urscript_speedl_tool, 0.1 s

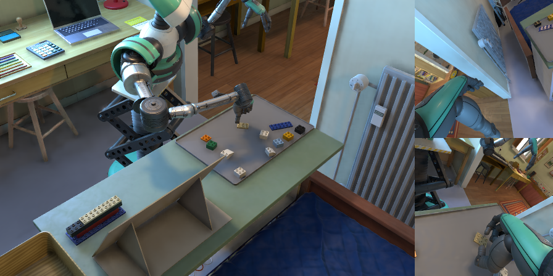R 137 1047 1386, -1 100 2, 14 -2 99, 14, tips 17 26 107, 17 67 108, 6 43 74, -10 40 66, -21 39 60. L 245 904 1933, 0 100 0, -92 0 38, 96, tips 15 12 123, 21 -106 124, 4 -106 125, -13 -107 122, -28 -104 102. Base. Camera 1115, 1 64 77, 100 -1 0

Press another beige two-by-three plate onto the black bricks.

speedl(in_tool([-0.079, 0.095, 0.028, 0.06, -0.04, -0.01]), a=5) # right
rq_move(217) # right
set_thumb([0.000, 0.000, 0.000]) # right
set_index([0.000, 0.000, 0.000]) # right
set_middle([0.000, 0.000, 0.000]) # right
set_ring([0.000, 0.000, 0.000]) # right
set_little([0.000, 0.000, 0.000]) # right
speedl(in_tool([0.000, 0.000, 0.000, 0.00, 0.00, 0.00]), a=5) # left
rq_move(0) # left
set_thumb([0.000, 0.000, 0.000]) # left
set_index([0.000, 0.000, 0.000]) # left
set_middle([0.000, 0.000, 0.000]) # left
set_ring([0.000, 0.000, 0.000]) # left
set_little([0.000, 0.000, 0.000]) # left
set_base([0.000, 0.000, 0.00])
